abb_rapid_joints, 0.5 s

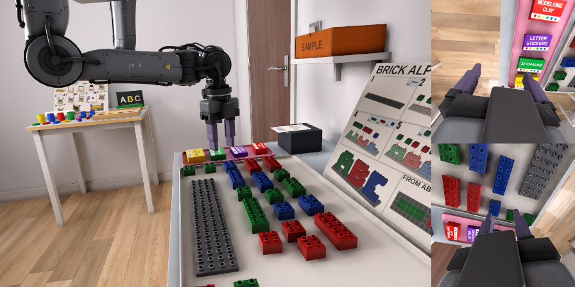R joints -10 6 -32 102 30 -90 58, 327 -113 853, 0 0 -100, -83 -56 0, 44. L joints -15 6 -21 110 3 -94 19, 320 140 881, 0 0 -100, 0 -100 0, 94. Torso joints 587. Base. Camera 323 -821 1062, -2 96 -28, 100 0 -7
T_ROB_R: MoveAbsJ [-9.6,6.2,-31.6,101.7,29.9,-90.5,58.1], vmax, fine, tool0;
T_ROB_R: g_MoveTo 44.2;
T_ROB_L: MoveAbsJ [-14.8,6.1,-21.0,110.1,3.0,-94.1,18.8], vmax, fine, tool0;
T_ROB_L: g_MoveTo 94.0;
Set_torso [586.5];
Set_base [0.0,0.0,0.0];

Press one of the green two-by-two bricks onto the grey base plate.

T_ROB_R: MoveAbsJ [-13.0,3.4,-35.3,96.7,39.1,-82.6,70.2], vmax, fine, tool0;
Set_base [0.0,0.2,0.0];
